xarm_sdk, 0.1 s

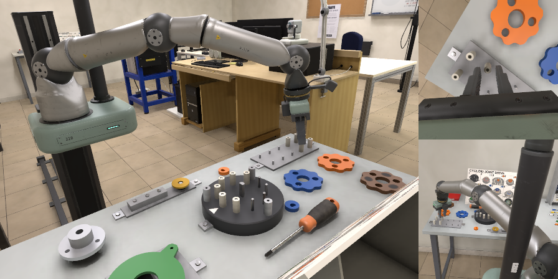R 593 518 50, 11 11 -99, 68 -73 0, 26. Base. Camera 1055 -118 389, -76 51 -40, 58 81 -6
arm.set_servo_cartesian([592.7, 518.4, 50.4, -179.7, -8.6, 42.9])
arm.set_gripper_position(199)
base.move(0.0, 0.0, 0.0)

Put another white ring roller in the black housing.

arm.set_servo_cartesian([592.5, 519.4, 35.4, -180.1, -9.0, 43.0])
base.move(-0.1, 0.0, 0.0)
